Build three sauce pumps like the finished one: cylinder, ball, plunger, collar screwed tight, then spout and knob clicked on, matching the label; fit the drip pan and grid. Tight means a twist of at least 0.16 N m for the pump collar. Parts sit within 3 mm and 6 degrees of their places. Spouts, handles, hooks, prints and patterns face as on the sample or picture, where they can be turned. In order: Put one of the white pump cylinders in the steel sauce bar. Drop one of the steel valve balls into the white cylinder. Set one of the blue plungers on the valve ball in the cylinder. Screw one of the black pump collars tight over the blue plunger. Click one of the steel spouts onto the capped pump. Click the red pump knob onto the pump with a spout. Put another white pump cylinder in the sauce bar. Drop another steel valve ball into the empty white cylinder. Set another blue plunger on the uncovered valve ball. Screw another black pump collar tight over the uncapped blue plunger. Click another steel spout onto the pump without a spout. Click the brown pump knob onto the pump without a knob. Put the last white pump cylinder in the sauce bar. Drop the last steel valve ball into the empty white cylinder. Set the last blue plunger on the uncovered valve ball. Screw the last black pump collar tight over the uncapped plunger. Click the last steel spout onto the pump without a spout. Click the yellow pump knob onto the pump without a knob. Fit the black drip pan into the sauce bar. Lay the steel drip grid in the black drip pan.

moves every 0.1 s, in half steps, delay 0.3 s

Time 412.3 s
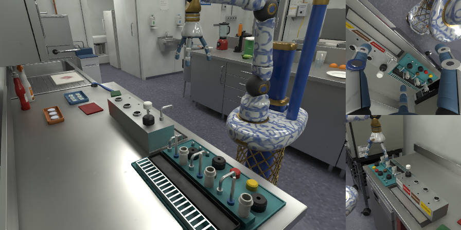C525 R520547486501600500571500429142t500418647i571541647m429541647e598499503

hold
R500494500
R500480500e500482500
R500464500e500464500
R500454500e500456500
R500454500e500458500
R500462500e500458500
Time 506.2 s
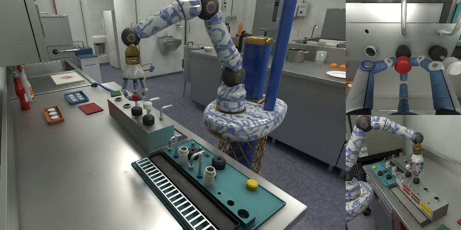C525 R459586475499600500508500400027t500477644i518512643m483510643e534497492

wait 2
R498514499
R500500500t500531481i464477471m535479471
R500498500t500512495i485491493m514492493
Rt500499500i499500500m501500500
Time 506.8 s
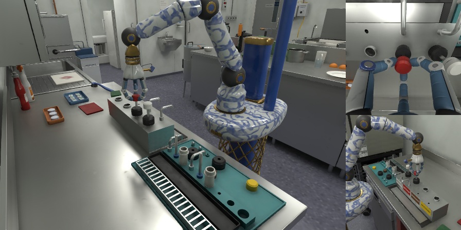C525 R458586474499600500508500400027t500477644i518513643m484510643e534497492

Rt500499500i500500499m500501500
Rt500499500i500500499m500501500
Rt500499499i500500499m499500499
Rt500497500i502501500m498501500
Rm498501499
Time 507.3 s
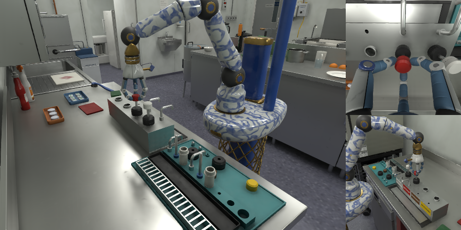C525 R458585474500600500508500400033t500473645i521514644m481512644e534497492

Rt500498500i502501500
Ri503501501m495502501
Rt500498501i504501501m494503502
Rt500497502i505501502m494503503
Rm495502502
Rt500498501i503501501
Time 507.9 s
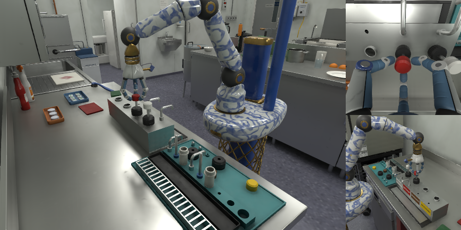C525 R458586474500600500508500400040t500471645i524515645m477514645e534496492

Rm498501500
Rm499501500
hold
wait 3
R500478500
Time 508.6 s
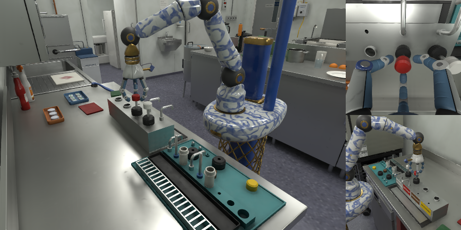C525 R458586474500600500508500400049t500467646i528516646m472516646e534496492

R501456498t500502500i498499500m502499500
R507442492i497498499m503498499
R514440480t500507498i492495497m508495497
R534458453t500501500i499499500m501499500
R551480430t500505499i494497499m506496499
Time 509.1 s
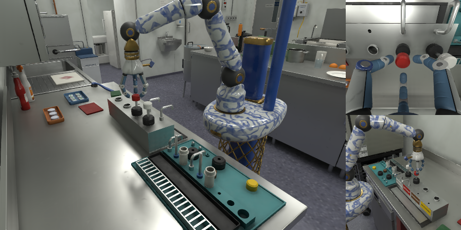C525 R459578474500600500508500400046t500469646i527516646m473516646e537495493

R560502418t500498501i503502502m497502502
R564514415
R564520414
R562522415
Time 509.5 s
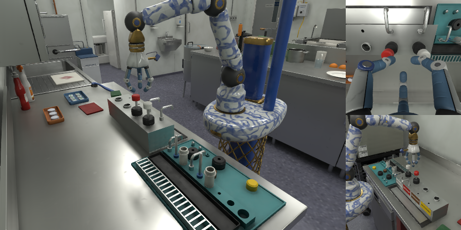C525 R469572460500600500508500400036t500473646i522513645m478513645e543493491

R562524415
R562524415
R562522415
R564522414
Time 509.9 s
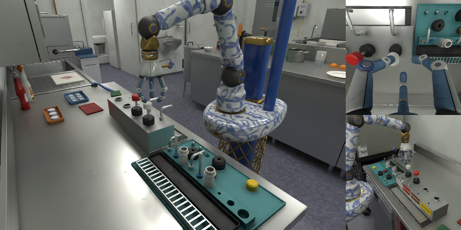C525 R483577442500600500508501400043t500470646i525515646m474515647e548492487

R564522415
R562522415
R560524414
R562524413
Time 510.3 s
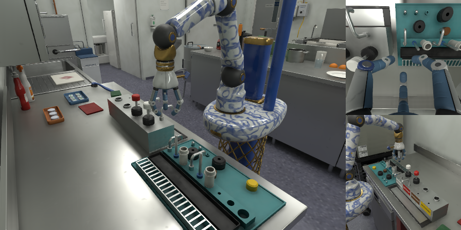C525 R497582423500600501508501400043t500470646i526515646m474515647e549493481

R562522415
R562522415
R561526417
R560530418
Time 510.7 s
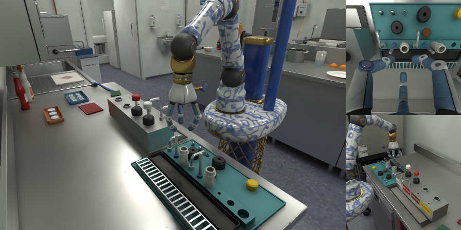C525 R511587405500600501508501400043t500470646i526515646m474515647e549497472

R556542423
R548554433
R530554458
R511544483
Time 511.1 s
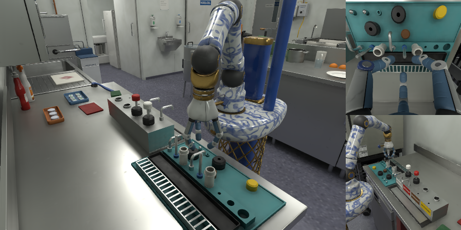C525 R524595387500600501508501400043t500470646i526515646m474515647e550503460

R501524498
hold
hold
hold
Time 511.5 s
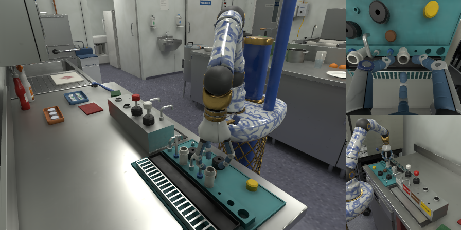C525 R528604382500600501508501400043t500470646i526515646m474515647e550508453

hold
R500514500
R500528500t500502500i498499500m502499500e504508491
R500530500i497498499m503498499
R502524501t500506498i492495497m509495497
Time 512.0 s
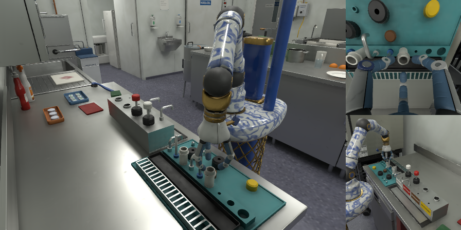C525 R528605382500600500508500400043t500470646i526515646m474515647e550508453

R501514503t500501500i499499500m502499500
Rt500505499i494496498m506496498
Rt500498502i503502502m497502502
Rt500500501i500500501m500500501
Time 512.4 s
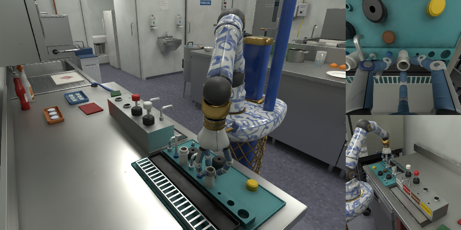C525 R528610382500600500508500400032t500474645i521512645m480512645e550510452

Rt500504501i499500502m501499502
Rt500505500i497498501m503498501
Rt500505500i496498500m504498500
Rt500505500i495497500m505497500
Rt500503499i496498498m504498498
Rt500507496i490495495m510494495
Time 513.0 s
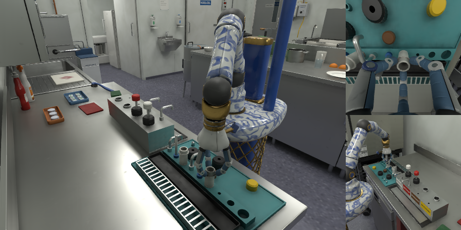C525 R528610382500600500508500400028t500478647i520511647m480511647e550510452

Rt500512494i485491491m516491491
Rt500513494i483490491m517490491
hold
hold
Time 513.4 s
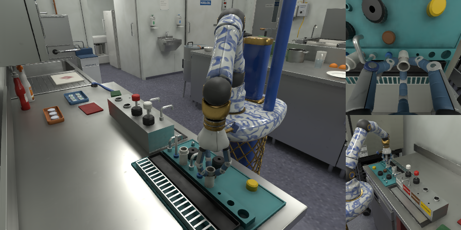C525 R528610382500600500508500400025t500480646i518510646m482510647e550510452

R500478500
R500454500m517491491
R499432504
R495418507
R490406515
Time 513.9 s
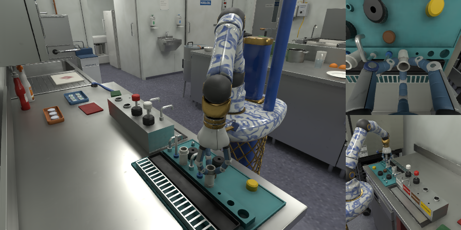C525 R528606382500600500508500400025t500480646i518510646m482510646e551508453

R484402524
R475406535
R467412545
R461420556
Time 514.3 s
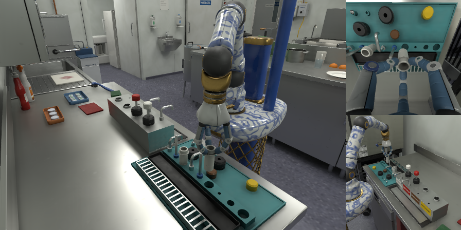C525 R526586385500600500508500400025t500480646i518510646m482510646e552502460

R455428564
R451440571
R447448574
R444456577
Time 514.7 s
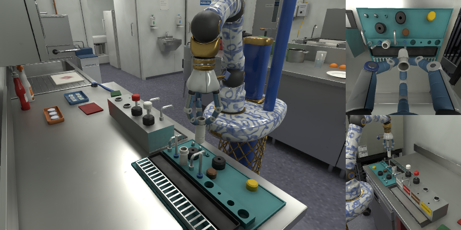C525 R518568396500600500508500400024t500480646i518510646m482510646e553496470

R442462580
R442468582
R442474582
R442480582
